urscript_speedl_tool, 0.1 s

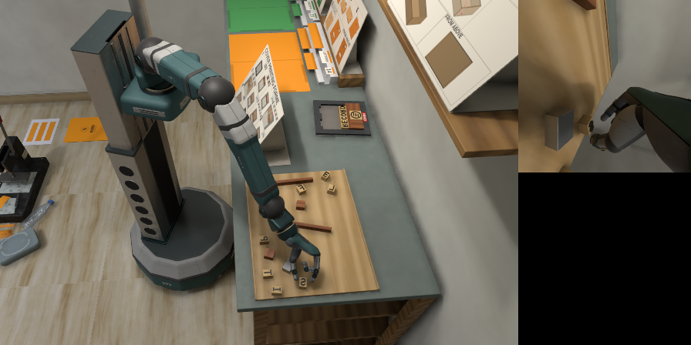R 140 1119 514, -7 70 -71, 99 0 -10, 18, tips 15 24 124, 15 70 126, 6 43 74. Base. Camera 1172, 0 77 63, 100 0 0

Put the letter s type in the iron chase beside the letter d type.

speedl(in_tool([-0.004, -0.001, -0.007, 0.00, 0.00, 0.00]), a=5)
rq_move(208)
set_thumb([0.000, 0.000, 0.000])
set_index([0.000, 0.000, 0.000])
set_middle([0.000, 0.000, 0.000])
set_base([0.000, 0.000, 0.00])
